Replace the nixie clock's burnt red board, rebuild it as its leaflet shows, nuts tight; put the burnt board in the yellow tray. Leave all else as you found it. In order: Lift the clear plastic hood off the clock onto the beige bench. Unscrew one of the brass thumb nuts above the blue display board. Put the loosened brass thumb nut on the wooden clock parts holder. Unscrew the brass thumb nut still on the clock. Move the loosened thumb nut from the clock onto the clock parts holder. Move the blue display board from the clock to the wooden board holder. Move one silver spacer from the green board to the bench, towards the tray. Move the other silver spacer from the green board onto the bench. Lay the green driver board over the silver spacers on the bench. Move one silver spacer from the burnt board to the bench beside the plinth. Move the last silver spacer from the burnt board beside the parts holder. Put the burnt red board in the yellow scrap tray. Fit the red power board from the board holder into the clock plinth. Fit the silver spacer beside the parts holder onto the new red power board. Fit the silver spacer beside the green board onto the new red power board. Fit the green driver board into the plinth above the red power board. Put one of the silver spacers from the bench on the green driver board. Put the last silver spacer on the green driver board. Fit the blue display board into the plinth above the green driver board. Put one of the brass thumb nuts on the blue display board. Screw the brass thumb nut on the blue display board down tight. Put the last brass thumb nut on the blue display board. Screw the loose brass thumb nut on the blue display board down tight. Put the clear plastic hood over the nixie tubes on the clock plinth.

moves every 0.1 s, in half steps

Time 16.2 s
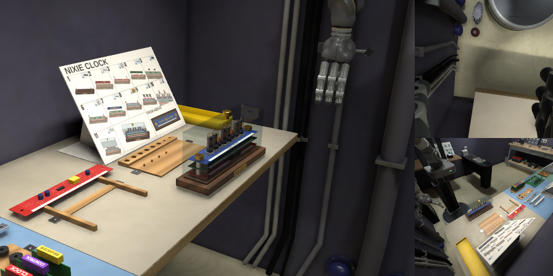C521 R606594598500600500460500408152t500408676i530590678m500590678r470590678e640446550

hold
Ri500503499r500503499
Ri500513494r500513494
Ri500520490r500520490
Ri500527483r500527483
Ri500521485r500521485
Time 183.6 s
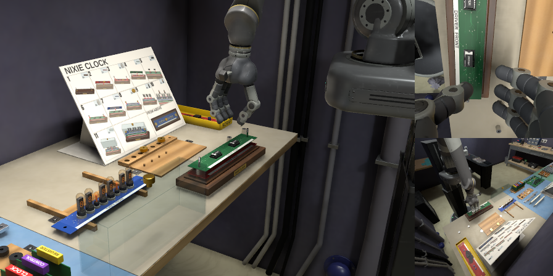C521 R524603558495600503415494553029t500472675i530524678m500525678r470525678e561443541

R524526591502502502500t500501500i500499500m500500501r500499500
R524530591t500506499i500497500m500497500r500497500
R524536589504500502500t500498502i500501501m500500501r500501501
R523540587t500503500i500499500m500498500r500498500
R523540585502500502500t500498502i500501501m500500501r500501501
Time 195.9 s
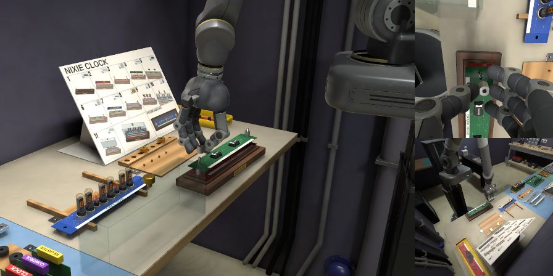C521 R501606508491599506416489553012t500482676i530512677m500517678r470513677e542445500

R496508483
hold
R500500500498500502500
hold
hold
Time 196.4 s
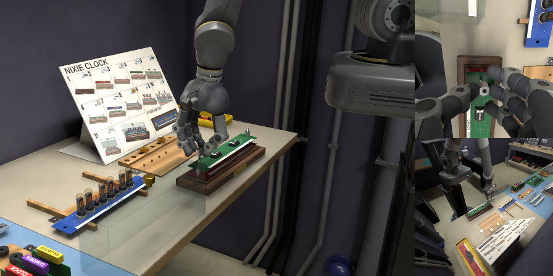C521 R500607506491599505416489553012t500482676i530512677m500517678r470513677e541446499

R502502502
R504502502
R502504502
R500506500
R500506500
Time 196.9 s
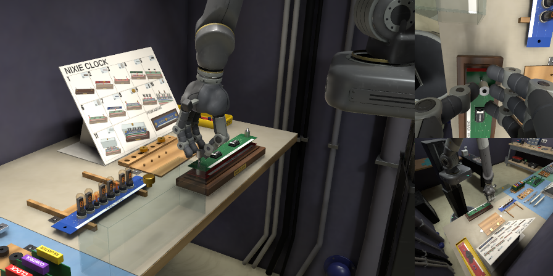C521 R500608506491599505416489553012t500482676i530512677m500517678r470513677e540446500

R500506500
hold
hold
hold
R500514500
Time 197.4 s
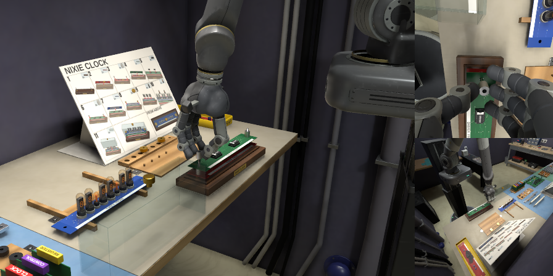C521 R500609506491599505416489553012t500482676i530512677m500517678r470513677e540447500

R500526500
R500526500
R500520500t500502499m500497499
Rt500501500m500499500
Rt500499500i500501500m500501500r500501500
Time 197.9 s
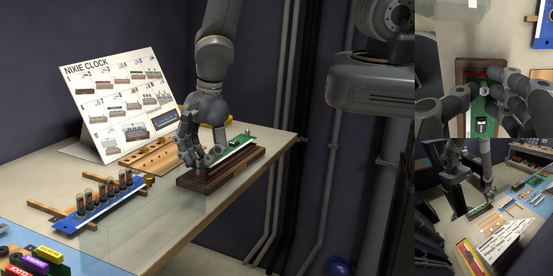C521 R500614506491599505416489553013t500481676i530512677m500518679r470513677e535451499

Rt500498500i500503500m500502500r500503500
Rt500496500i500504500m500504500r500504500
Rt500495500i500505500m500505500r500505500
Ri500507501m500503500r500507501
hold
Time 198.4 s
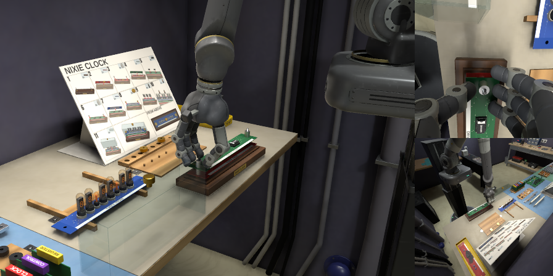C521 R500614506491599505416489553023t500476676i530519678m500523679r470519678e535451499

hold
Ri500502500r500502500
hold
Ri500501500
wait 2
R500474500t500492500i500508500m500508500r500508500
R494448497t500483500i500517500m500516500r500517500
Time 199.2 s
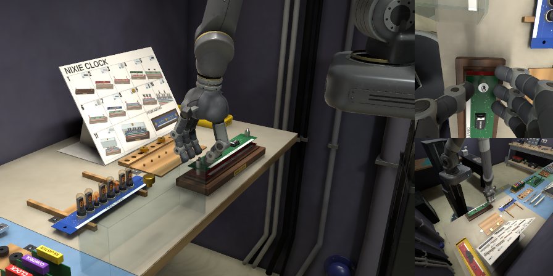C521 R500610506490599505416489553031t500472676i530526678m500527679r470526678e537449499

R470444485500500498500t500481500i500519500m500518500r500519500
R439454471
R416470458498498496500
R409486454498496496500
R408498456
